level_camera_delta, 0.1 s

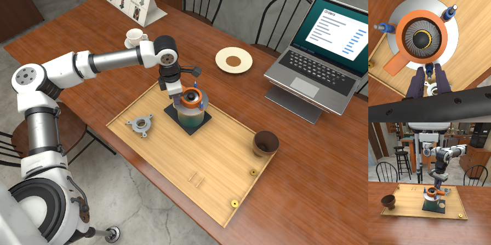R -44 636 477, 8 100 -1, 23 -2 -97, 21. Base. Camera 1537, -2 86 51, 100 2 0

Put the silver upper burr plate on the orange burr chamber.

R492485499500508500500 B500500500
